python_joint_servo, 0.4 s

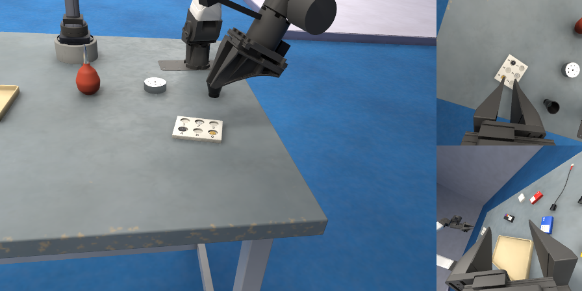R joints -63 -1 145 67 17 100, 295 -376 131, 79 56 -25, 30 -70 -65, 75. L joints -10 14 99 68 65 83, 398 247 109, 5 -43 -90, -100 -8 -2, 19. Camera 965 72 361, -79 27 -55, 26 96 10
right.servo_j([-1.102, -0.012, 2.529, 1.161, 0.294, 1.748])
right.gripper.move(0.075)
left.servo_j([-0.180, 0.250, 1.733, 1.186, 1.129, 1.454])
left.gripper.move(0.019)

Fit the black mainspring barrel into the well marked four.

left.servo_j([-0.182, 0.253, 1.724, 1.227, 1.129, 1.441])
left.gripper.move(0.032)
